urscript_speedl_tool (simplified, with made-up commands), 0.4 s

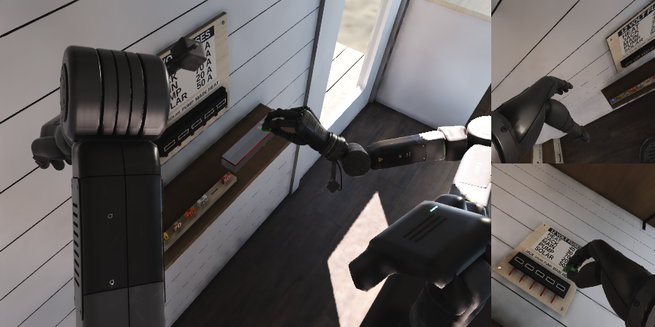R 66 689 681, -90 23 37, -24 -97 1, 2, tips 13 39 124, 23 55 125, 6 56 125, -10 43 56, -22 42 51. L -172 400 309, 0 100 0, 79 0 -61, 96, tips 15 12 123, 21 -106 124, 4 -106 125, -13 -107 122, -28 -104 102. Base. Camera 906, 1 77 63, 100 -1 0

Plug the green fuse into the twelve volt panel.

right: speedl(in_tool([-0.005, 0.001, -0.002, 0.01, 0.00, -0.01]), a=5)
right: rq_move(255)
right: set_thumb([0.000, 0.000, 0.000])
right: set_index([0.000, 0.000, 0.000])
right: set_middle([0.000, 0.000, 0.000])
right: set_ring([0.000, 0.000, 0.000])
right: set_little([0.000, 0.000, 0.000])
left: speedl(in_tool([0.000, 0.000, 0.000, 0.00, 0.00, 0.00]), a=5)
left: rq_move(0)
left: set_thumb([0.000, 0.000, 0.000])
left: set_index([0.000, 0.000, 0.000])
left: set_middle([0.000, 0.000, 0.000])
left: set_ring([0.000, 0.000, 0.000])
left: set_little([0.000, 0.000, 0.000])
set_base([0.000, 0.000, 0.000])
